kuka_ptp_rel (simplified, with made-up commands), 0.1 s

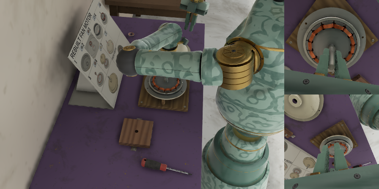R joints 57 42 -51 116 119 -116 3, 406 -138 223, -4 34 -94, -99 -15 -1, 13. L joints 83 23 -103 107 101 -91 -5, 379 57 112, 0 -1 -100, -87 50 0, 13. Torso joints 381. Base. Camera -168 938 1090, 42 -54 -73, -79 -61 0

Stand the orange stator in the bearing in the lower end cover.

L: PTP_REL {A1 -0.53, A2 -0.06, A3 -0.08, A4 -0.55, A5 -0.56, A6 0.32, A7 -0.46}
L: GRIP(0.0)
